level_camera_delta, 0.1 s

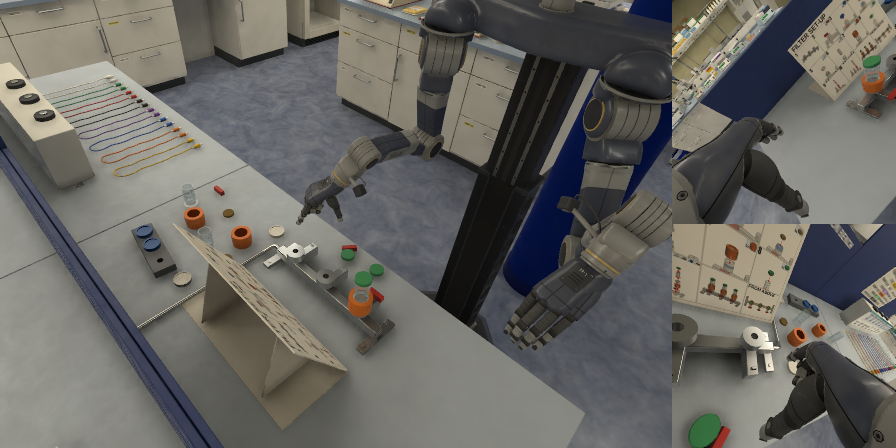R -12 785 856, 0 100 1, -99 0 -15, 72, tips 15 -13 123, 15 105 124, 6 44 74, -10 40 66, -21 39 59. L 381 602 417, 0 100 0, 88 0 48, 96, tips 15 12 123, 21 -106 124, 4 -106 125, -13 -107 122, -28 -104 102. Base. Camera 895, 3 68 73, 100 -4 0

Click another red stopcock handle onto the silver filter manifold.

R507499499500500500498t500502501i500498501m500500500r500500500l501500500 L500500500 B500500500
